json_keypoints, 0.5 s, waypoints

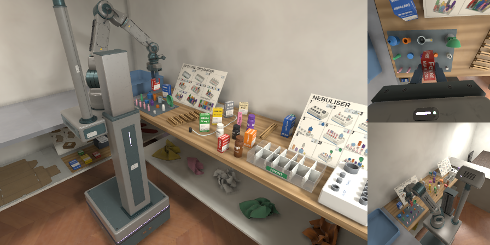R 91 -414 999, 0 -1 -100, -100 -8 0, 29. Base. Camera -1159 476 1450, 65 -60 -46, -69 -73 -2
{"arm": {"points": [90.9, -413.3, 1118.7, 115.8, -412.1, 998.8, 67.0, -415.8, 998.7]}, "base": [0.0, 0.0, 0.000]}

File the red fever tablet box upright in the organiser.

{"arm": {"points": [82.0, -410.4, 1120.7, 103.4, -409.1, 1000.6, 59.4, -413.7, 1000.8]}, "base": [-0.2, 0.0, 0.000]}
